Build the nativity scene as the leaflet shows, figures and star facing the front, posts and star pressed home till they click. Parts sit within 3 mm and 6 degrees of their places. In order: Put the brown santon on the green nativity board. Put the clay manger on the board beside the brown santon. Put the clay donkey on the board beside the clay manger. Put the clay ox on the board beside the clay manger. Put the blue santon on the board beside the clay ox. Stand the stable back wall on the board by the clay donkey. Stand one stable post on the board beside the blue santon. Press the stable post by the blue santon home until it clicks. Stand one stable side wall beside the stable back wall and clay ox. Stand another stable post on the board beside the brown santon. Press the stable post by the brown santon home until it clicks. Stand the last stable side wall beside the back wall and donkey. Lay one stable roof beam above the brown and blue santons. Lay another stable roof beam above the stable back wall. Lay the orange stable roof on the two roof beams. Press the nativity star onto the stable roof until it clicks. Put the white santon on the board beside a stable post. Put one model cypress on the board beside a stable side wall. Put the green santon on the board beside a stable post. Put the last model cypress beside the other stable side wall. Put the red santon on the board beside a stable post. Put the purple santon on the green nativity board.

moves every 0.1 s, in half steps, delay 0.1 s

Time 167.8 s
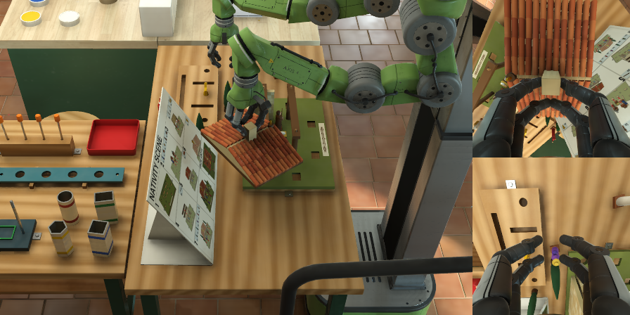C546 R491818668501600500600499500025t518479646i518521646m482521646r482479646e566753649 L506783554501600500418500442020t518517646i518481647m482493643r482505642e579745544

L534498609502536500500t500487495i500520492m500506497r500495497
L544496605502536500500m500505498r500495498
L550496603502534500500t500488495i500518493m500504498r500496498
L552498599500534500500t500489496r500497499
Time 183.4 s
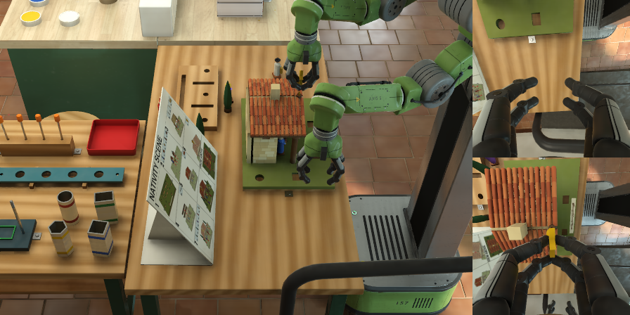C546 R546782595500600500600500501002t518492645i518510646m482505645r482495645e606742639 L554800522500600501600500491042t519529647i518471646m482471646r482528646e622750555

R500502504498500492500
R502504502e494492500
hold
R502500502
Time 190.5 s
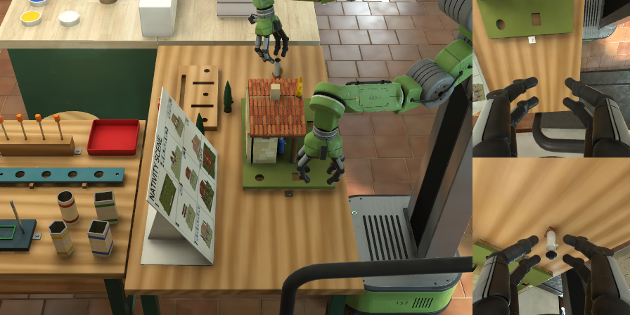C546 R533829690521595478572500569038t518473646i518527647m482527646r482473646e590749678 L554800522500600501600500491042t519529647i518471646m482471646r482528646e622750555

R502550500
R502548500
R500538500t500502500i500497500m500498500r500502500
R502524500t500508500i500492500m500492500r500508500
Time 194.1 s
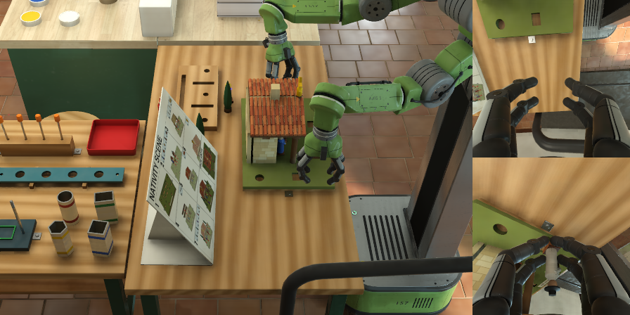C546 R540830652517595475584499554001t518490644i518506643m482516646r482484646e606757663 L554800522500600501600500491042t519529647i518471646m482471646r482528646e622750555

R509520470498506500500
R506516486
R502504496
hold
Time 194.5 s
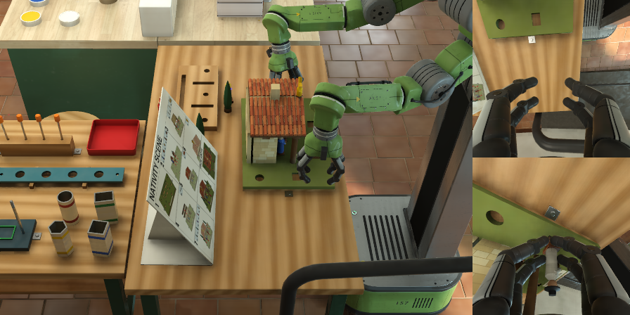C546 R542833644516595473586499551001t518490644i518506643m482516646r482484646e608760661 L554800522500600501600500491042t519529647i518471646m482471646r482528646e622750555

hold
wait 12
R502500500
R502504502492500500500
R502508504486498498500
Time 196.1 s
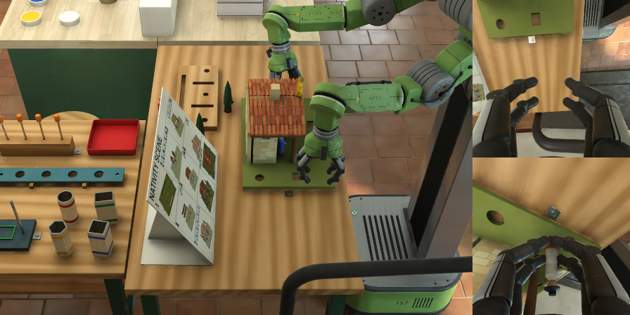C546 R542833644516595473586500551001t518490644i518506643m482516646r482484646e608760661 L554800522500600501600500491042t519529647i518471646m482471646r482528646e622750555

R502510506482498498500
R500508506482500498500
R502510504488500500500
R502510502
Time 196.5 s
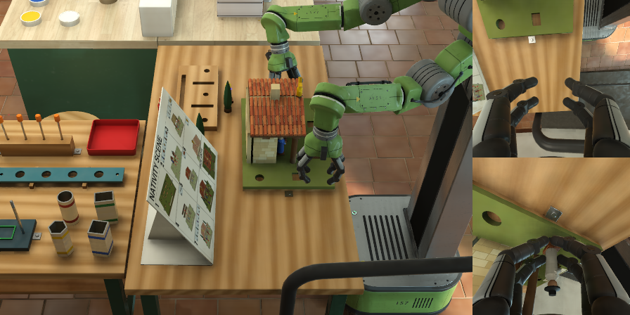C546 R542836645518590461586505551001t518490644i518506643m482516646r482484646e605760663 L554800522500600501600500491042t519529647i518471646m482471646r482528646e622750555

R504508500
R502504500
R502502502
R500500504504500500500
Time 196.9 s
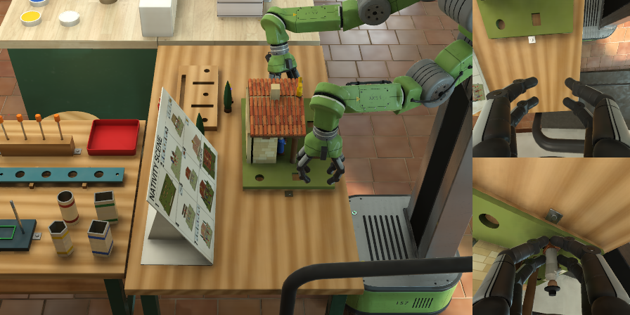C546 R542837645518590461586506552001t518490644i518506643m482516646r482484646e605761663 L554800522500600501600500491042t519529647i518471646m482471646r482528646e622750555

R500498500514500500500
R502498494524500500500
R502502494520500500500
R502504496510500500500
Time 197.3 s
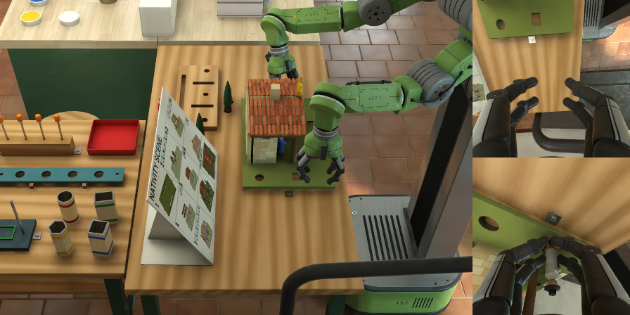C546 R542838645518594471586500552001t518490644i518506643m482516646r482484646e606761661 L554800522500600500600500491042t519529647i518471646m482471646r482528646e622750555

R502506498
R502506500
hold
hold
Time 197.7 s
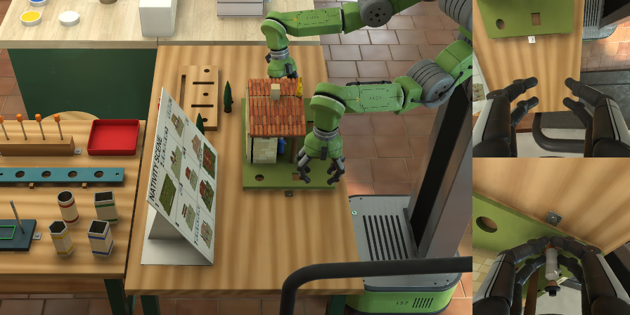C546 R542839644518595473586498552000t518490643i518506643m482516646r482484645e606761661 L554800522500600501600500491042t519529647i518471646m482471646r482528646e622750555

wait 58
Rt500497501i500504501m500495498r500505498
R504500500t500490503i500512503m500503500r500497500
Rt500484503i500519504m500509501r500490501
Rt500484503i500517503m500511501r500489501
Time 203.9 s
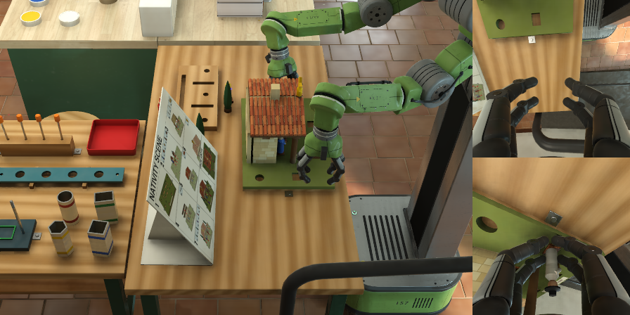C546 R542839644518595473586498552006t518488644i518510644m482517646r482483645e606761661 L554800522500600501600500491042t519529647i518471646m482471646r482528646e622750555

Rt500486502i500514502
Rt500489502i500509501m500504500
R502502500500500500500t500490502i500503500
Rt501491502
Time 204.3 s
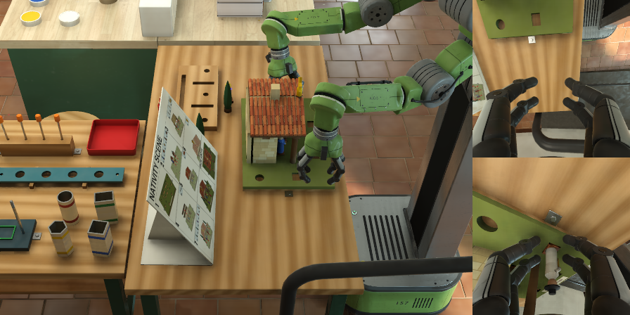C546 R542838644518595473586499552036t518475645i518527647m482527647r482473646e606761661 L554800522500600501600500491042t519529647i518471646m482471646r482528646e622750555

Ri500499500
Ri500499500
R502498502
R502480502
R500456502t500496501m500501500r500499500
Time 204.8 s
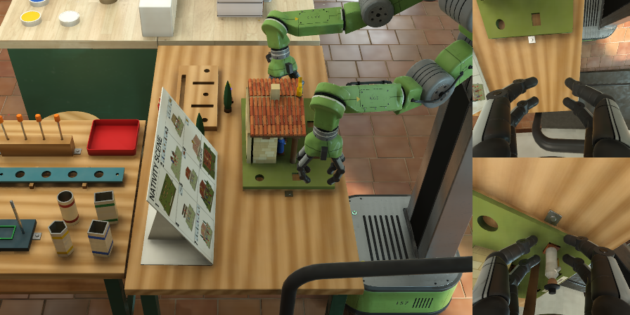C546 R542838644517595474586499552042t519470647i518528647m482527647r482473646e606761661 L554800522500600501600500491042t519529647i518471646m482471646r482528646e622750555

R496426508t500503500
R494410520500502500500t499505499i500501500
R485404532504516500500
R479408540508532502500
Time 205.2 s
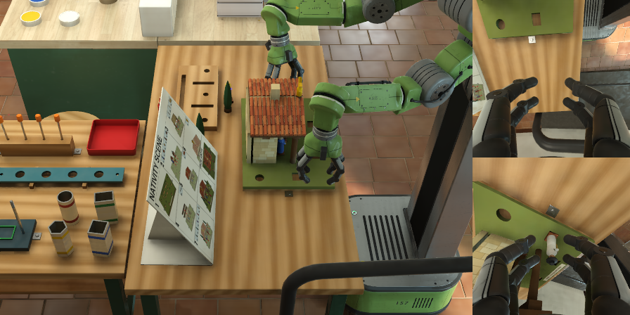C546 R541824646517595473586499551042t519469647i518527647m482527647r482472646e608757661 L554800522500600501600500491042t519529647i518471646m482471646r482528646e622750555

R477414544512548504500t500501500
R477414542514558504500e506474506 Le498502500
R483414530516560502500
R494420510516562500500
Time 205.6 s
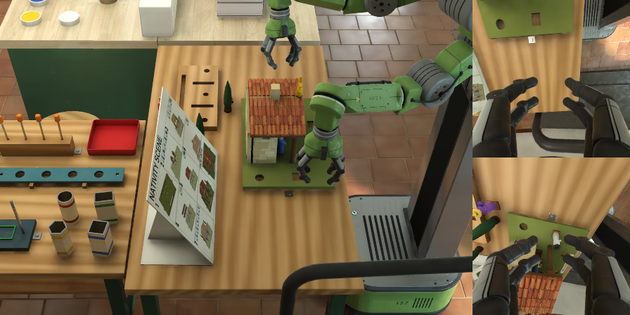C546 R536806655506597477598499521040t518472647i518528647m482528647r482472646e609752663 L554800522500600501600500491042t519529647i518471646m482471646r482528646e622751555

R515448468516562500500
R533476431516560498500
R542494415516558496500
R540500417514556494500
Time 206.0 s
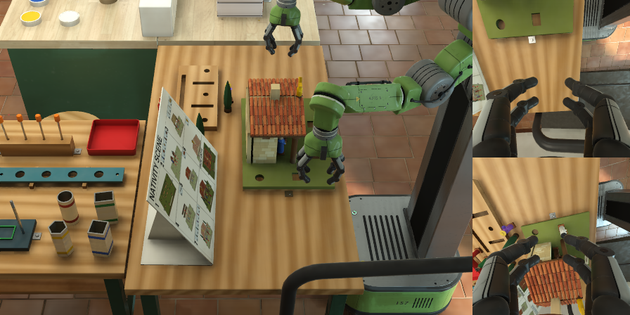C546 R538794650497599489597500476040t518472647i518528647m482528647r482472646e614751660 L554800522500600500600500491042t519529647i518471646m482471646r482528646e622751555

R533500429510548494500
R529502443508540494500
R523500458506528496500
R517500472502518496500
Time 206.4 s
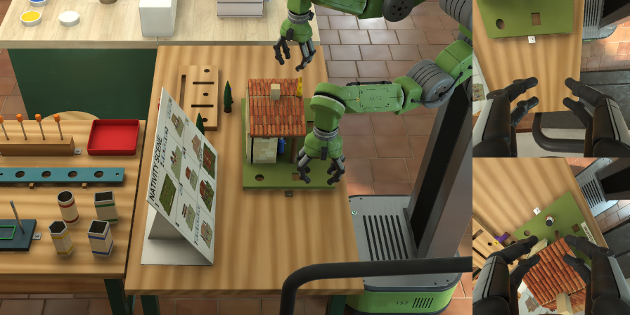C546 R544794635498600499582501443040t518472647i518528647m482528647r482472646e617753656 L554800522500600501600500491042t519529647i518471646m482471646r482528646e622751555

R510498486500510498500
hold
R502500500
hold
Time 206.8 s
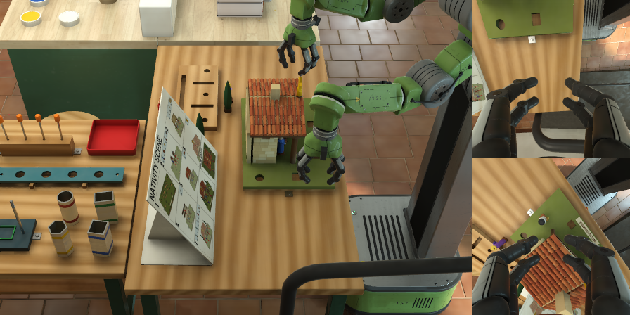C546 R547794631499600501577501436040t518472647i518528647m482528647r482472646e617753654 L554800522500600501600500491042t519529647i518471646m482471646r482528646e622751555

hold
R502498502 B505498500
B514495500
B524492500
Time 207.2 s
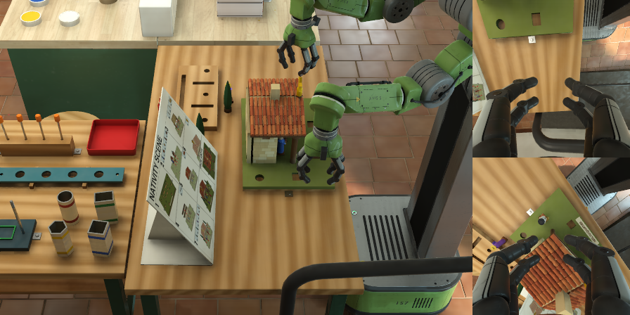C546 R546794631499600500577501436040t518472647i518528647m482528647r482472646e616753655 L554800522500600501600500491042t519529647i518471646m482471646r482528646e621751555

B533490500
B541487500
B547485500
B552484500
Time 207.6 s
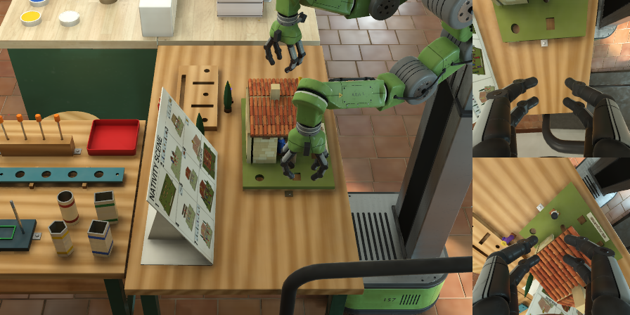C546 R534794635499600500577501436040t518472647i518528647m482528647r482472646e603753659 L541800526500600501600500491042t519529647i518471646m482471646r482528646e608751559

B554483500
B554482500
B553483500
B550484500
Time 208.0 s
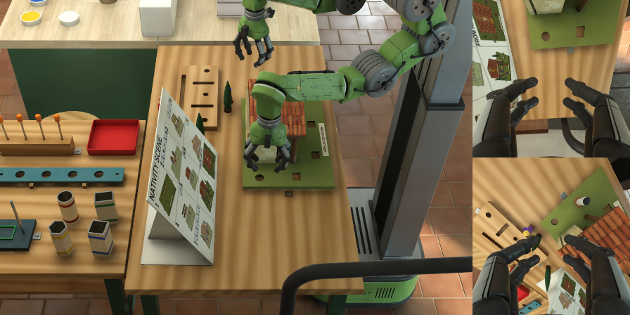C546 R510794642500600500577500436040t518472647i518528647m482528647r482472646e581753666 L517800533500600501600500491042t519529647i518471646m482471646r482528646e586751566

B545486500
B538488500
B530491499
B521493500
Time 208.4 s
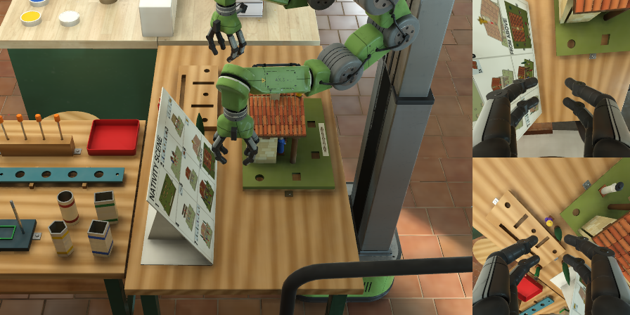C546 R490794648500600500577500436040t518472647i518528647m482528647r482472646e562753672 L498800540501600500600499491042t519529647i518471646m482471646r482528646e567751573

B511496500
hold
hold
hold
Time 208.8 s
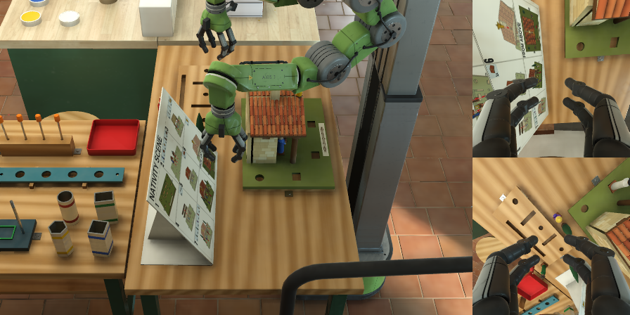C546 R485794650500600500577500436040t518472647i518528647m482528647r482472646e556753674 L492800542501600500600499491042t519529647i518471646m482471646r482528646e561751575

hold
hold
hold
hold
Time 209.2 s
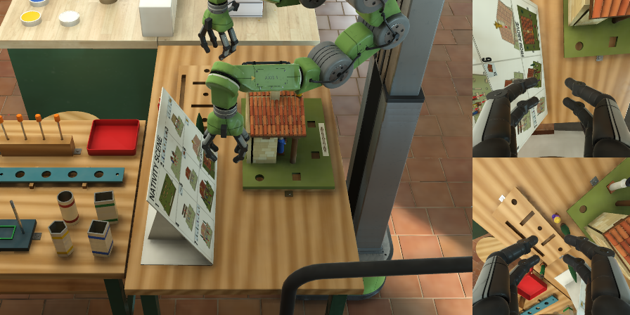C546 R486794650500600500577501436040t518472647i518528647m482528647r482472646e556753674 L493800541500600501600500491042t519529647i518471646m482471646r482528646e561751574

hold
hold
R504500500 L504500500
R502510500e498512500 L502510500e498512500
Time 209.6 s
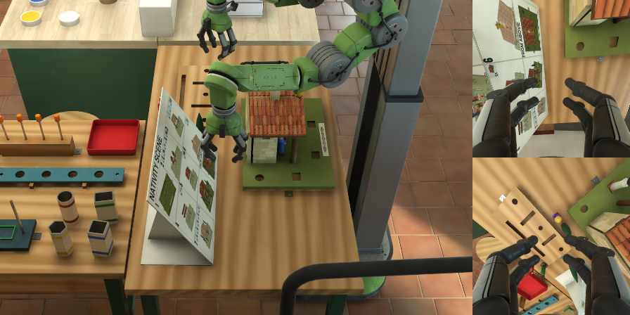C546 R485794650500600500577500436040t518472647i518528647m482528647r482472646e556753674 L493800541500600501600500491042t519529647i518471646m482471646r482528646e561751574

R500528502e498528500 L500528502e498528500
R500544502e500542500 L500542502e500540500
R500548502e500546500 L500546502e500546500
R502544502e500546500 L502544500e500546500
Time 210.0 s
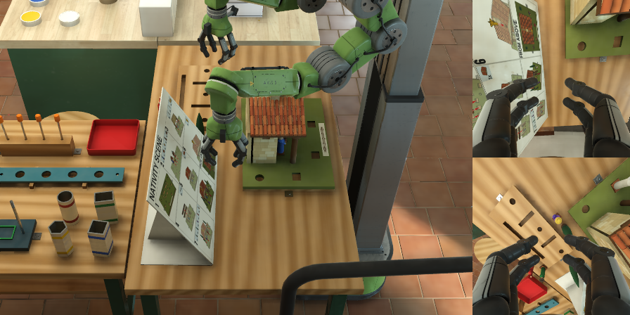C546 R485800650500600500577500436040t518472647i518528647m482528647r482472646e556758674 L492806541500600501600500491042t519529647i518471646m482471646r482528646e561756574

R504534500e498540500 L504534500e500542500
R504518500 L504518500
hold
hold
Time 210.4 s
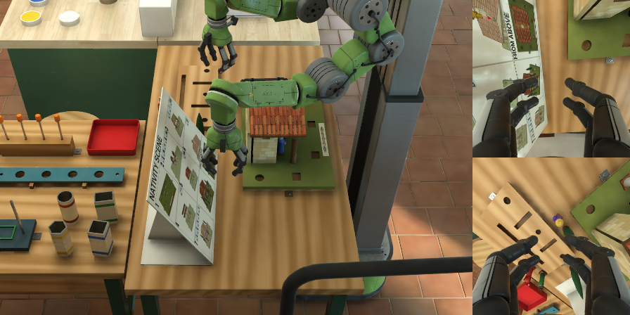C546 R485807650500600500577501436040t518472647i518528647m482528647r482472646e556766674 L493813541500600501600500491042t519529647i518471646m482471646r482528646e561764574

hold
L502500502
hold
R508504486
R517510466
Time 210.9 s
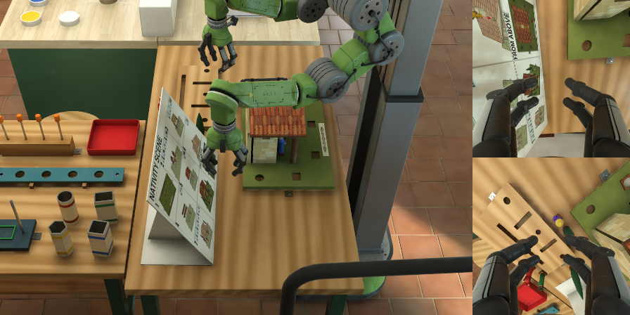C546 R485807650500600500577500436040t518472647i518528647m482528647r482472646e556766674 L492813541500600501600500491042t519529647i518471646m482471646r482528646e561764574

R521514452
R523514448500498500500
R521512456
R515510468
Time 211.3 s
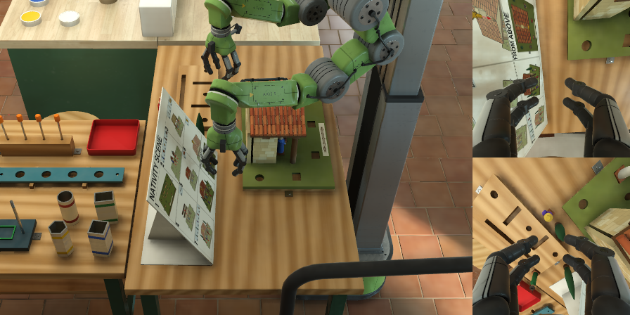C546 R489810641500600501577501436040t518472647i518528647m482528647r482472646e556768672 L493813541500600501600500491042t519529647i518471646m482471646r482528646e561764574

R508506482498500500500
hold
R504498500
hold
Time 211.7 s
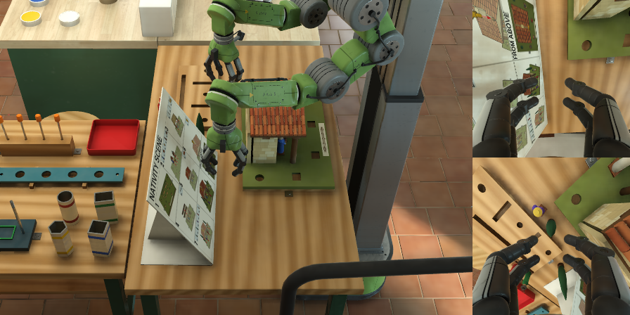C546 R490812636500600501577501436040t518472647i518528647m482528647r482472646e556769671 L492813541500600501600500491042t519529647i518471646m482471646r482528646e561764574

R502500502
R502520502
R500546500
R502562500498500498500
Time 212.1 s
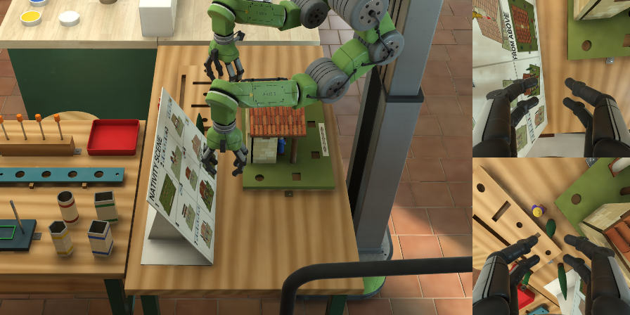C546 R491813636500600500577500436040t518472647i518528647m482528647r482472646e557770671 L493813541500600501600500491042t519529647i518471646m482471646r482528646e561764574

R502562502
R502552502
R502540502500500502500t500501500i500498500m500499500r500501500
R502526500t500507500i500493500m500493500r500506500
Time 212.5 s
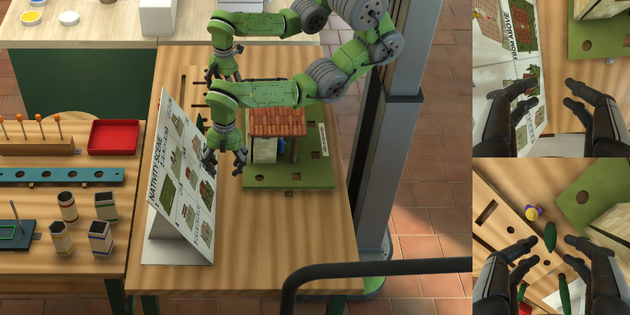C546 R490826636501600500577499436040t518472647i518528647m482528647r482472646e557776671 L492813541500600501600500491042t519529647i518471646m482471646r482528646e561764574

R502514500t500512500i500487500m500488500r500512500
R502506500t500511500r500511500
R502502502t500504499i500494499m500494499r500506499
Rt500508497i500488495m500489496r500510496
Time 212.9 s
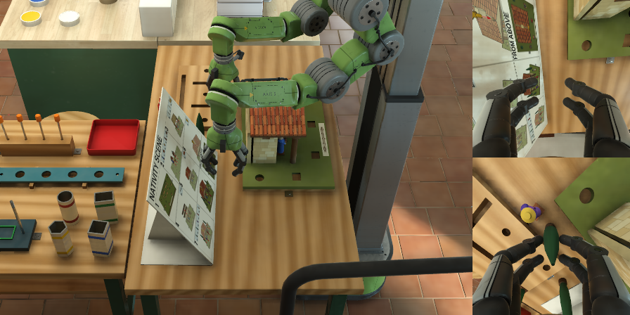C546 R490830636500600500577500437022t518481647i518519647m482518647r482481647e558777672 L493813541500600501600500491042t519529647i518471646m482471646r482528646e561764574

Rt500513494i500481491m500484492r500516493
Rt500514494i500481492m500485493r500515493
Rt500515494i500480492m500489495r500511495
Rm500493498r500507498
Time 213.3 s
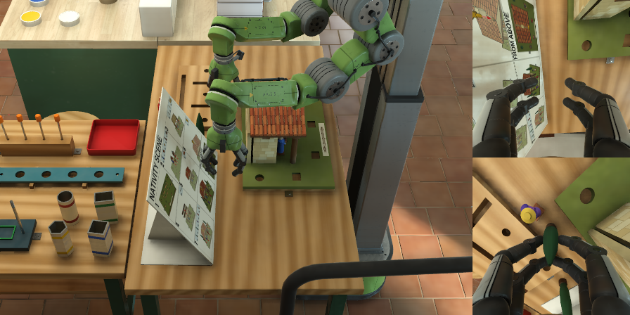C546 R490830636500600500577500437019t518482646i518517646m482506641r482493642e558777672 L492813541500600501600500491042t519529647i518471646m482471646r482528646e561764574

hold
hold
R502500502
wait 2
R502472502
R500442502
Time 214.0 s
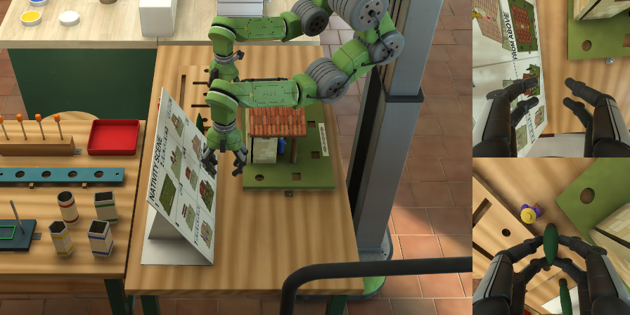C546 R491828636500600500577500436019t518482646i518517646m482505642r482493642e558777672 L492813541500600501600500491042t519529647i518471646m482471646r482528646e561764574

R500414500
R502404502500504500500
R506412502500520500500
R510432504500538498500
